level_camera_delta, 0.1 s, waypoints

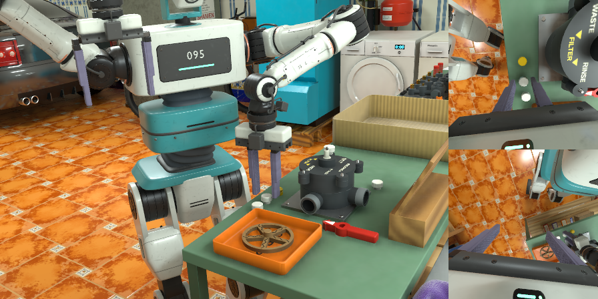R -247 220 1022, 0 100 0, 92 0 40, 128. L 67 495 1060, 0 100 0, 86 0 -52, 42. Camera 528, -2 34 94, 100 7 0

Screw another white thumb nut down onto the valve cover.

R499500500500501500500 L500517500
